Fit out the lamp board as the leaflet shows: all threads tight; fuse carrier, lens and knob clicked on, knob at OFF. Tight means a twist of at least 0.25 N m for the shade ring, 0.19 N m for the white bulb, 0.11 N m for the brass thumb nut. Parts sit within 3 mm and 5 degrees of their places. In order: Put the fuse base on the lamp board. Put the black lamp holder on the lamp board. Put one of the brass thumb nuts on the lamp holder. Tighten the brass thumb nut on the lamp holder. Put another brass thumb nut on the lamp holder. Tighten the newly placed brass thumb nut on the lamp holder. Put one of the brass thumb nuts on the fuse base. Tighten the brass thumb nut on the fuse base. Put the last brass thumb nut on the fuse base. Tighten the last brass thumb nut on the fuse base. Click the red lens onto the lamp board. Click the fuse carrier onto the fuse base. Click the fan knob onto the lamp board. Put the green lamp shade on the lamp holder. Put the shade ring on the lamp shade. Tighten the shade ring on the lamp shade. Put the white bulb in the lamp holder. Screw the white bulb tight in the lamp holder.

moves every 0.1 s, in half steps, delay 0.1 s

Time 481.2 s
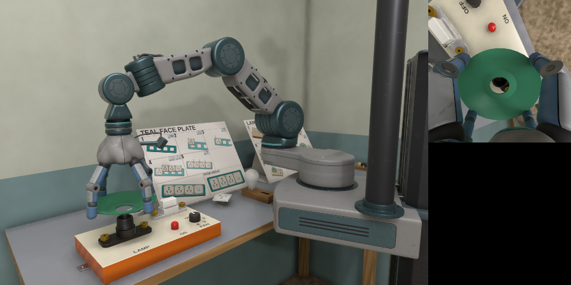C509 R445563418500600500444500417149t500417658i584500658m500584659r416500658e506476452

R500540498t500510502i484501503m500484503r516501503
R500530500t500509502i485501503m500486503r515501503
R500522500t500508502i486501503r514501503
R500516500i486501503m500487503r514501503
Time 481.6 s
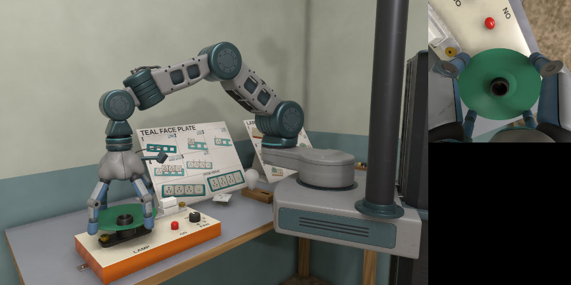C509 R445571418500600500444500417149t500417658i584500658m500585658r416500658e504479451

R500510500i486501503r513501503
Rt500509502i485501503m500486503r515501503
Ri484501503r515501503
Ri484501503m500485503r516501503
Rt500508502i487501503m500488503r513501503
Rt500503501i495500501m500496501r505500501
Rt500499500i501500500m500501500r499500500
Rt500497500i503500500m500503500r497500500
Rt500495500i505500500m500505500r495500500
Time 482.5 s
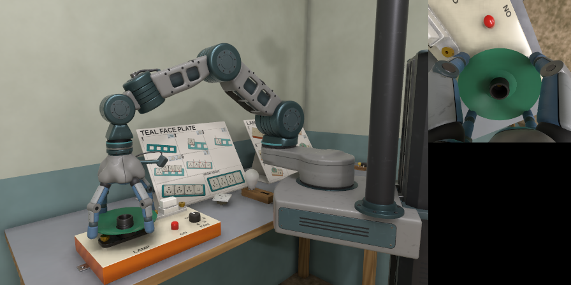C509 R445572418500600500444500417152t500415658i585500658m500586658r414500658e504480451

Rt500492500i507500500m500506500r493500500
hold
hold
R502498500
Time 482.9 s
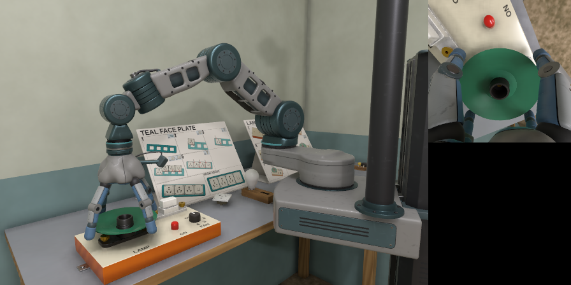C509 R445573418500600500444500417161t500407658i593500658m500593658r407500658e504480451

R502474500
R500450500
R500456502t500500499m500501499
hold
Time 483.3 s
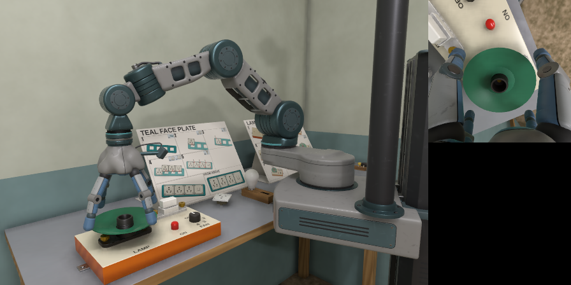C509 R445566418500600500444499417161t500406658i593500658m500593658r406500658e505478452

hold
hold
R500486524499508506500t500505500i496500499m500495500r505500499e520492520
R500474554495520515500t500513500i488500499m500487500r512500499e543480544
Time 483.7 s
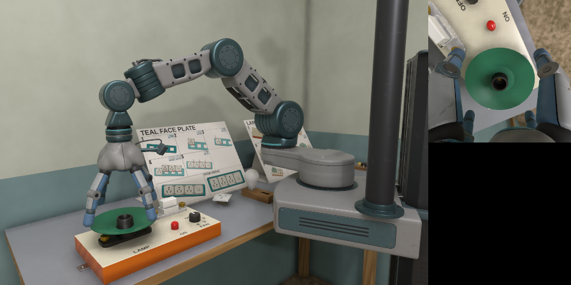C509 R445565418499600500444499417161t500407657i593500658m500594657r407500658e505477452

R499466585495532527500t500512500
R492466601494544535500t500512500i489500500m500488500r511500500
R483476608493552531500t500512500i488500500m500488500r512500500
R472492614492556521500t500512500i488500500m500488500r512500500
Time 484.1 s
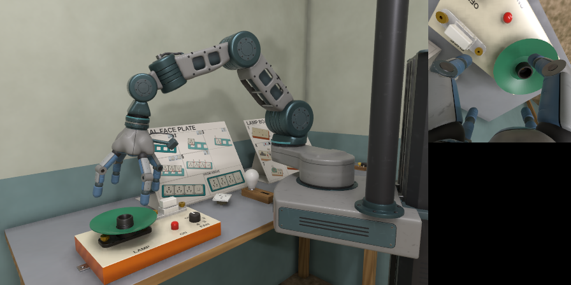C509 R444558437479598499426483435138t500422658i580500657m500579658r420500657e518470463

R463512612492558503500t500512500i488500500m500488500r512500500
R465526610491558487500t500512500i488500500m500488500r512500500
R469536608491552473500t500512500i488500500m500488500r512500500
R474542603492546465500t500512500i488500500m500488500r512500500
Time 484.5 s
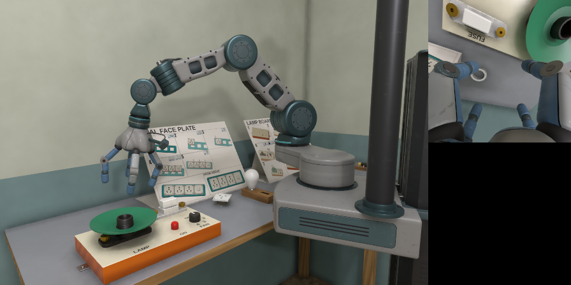C509 R438560458478597502407479468111t500436658i567500657m500566658r433500658e518471472

R480540582493536471500t500512500i488500500m500488500r512500500
R488532560496524480500t500512500i488500500m500488500r512500500e455542527
R497516532499512490500t500512500i488500500m500488500r512500500
R499506512t500505500i488500500m500488500r512500500
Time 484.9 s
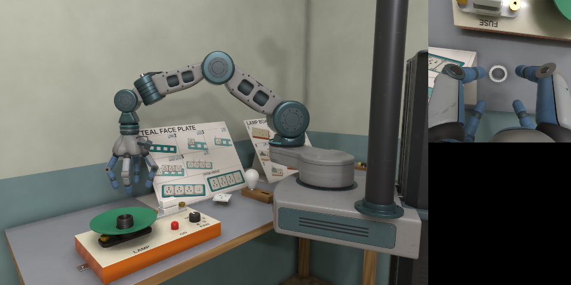C509 R434569477500600500400500497078t500453658i551500658m500551658r449500658e503481479

Rt500504500i495500500m500495500r505500500
Ri495500500m500495500r505500500
R500504500t500506498i493500498m500493498r507500498
R500526498t500503499i495500499m500495499r505500499
